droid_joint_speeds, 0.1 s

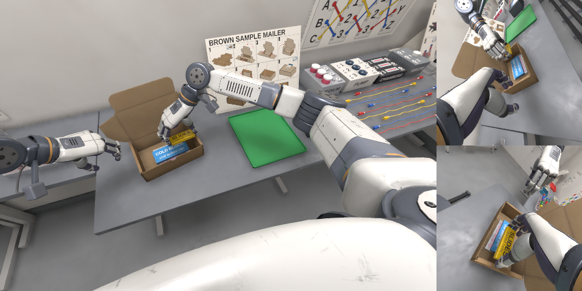R joints 64 27 -70 84 96 -71 -53, 531 -23 109, -1 0 -100, -18 98 0, 82, tips 15 -7 124, 21 89 125, 4 90 125, -13 81 122, -28 82 109. L joints 38 61 -42 119 79 -60 -28, 479 201 147, 18 1 -98, -35 94 -6, 45, tips 15 -17 125, 24 -77 125, 6 -77 125, -10 -40 66, -22 -39 60. Torso joints 712. Base. Head -19 55. Camera 118 -23 613, 55 -18 -82, -32 -95 0

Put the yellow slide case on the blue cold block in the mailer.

[0.03, -0.36, 0.00, -0.34, -0.05, -0.01, -0.07, 0.30, 0.000, 0.000, 0.000, 0.000, 0.000, 0.000, 0.000, 0.000, 0.000, 0.000, 0.000, 0.000, 0.000, 0.000, 0.000, 0.01, -0.01, 0.00, 0.01, -0.02, -0.01, 0.02, 0.52, 0.000, 0.000, 0.000, 0.000, 0.000, 0.000, 0.000, 0.000, 0.000, 0.000, 0.000, 0.000, 0.000, 0.000, 0.000, 0.000, 0.000, 0.000, 0.00, 0.00, 0.00]
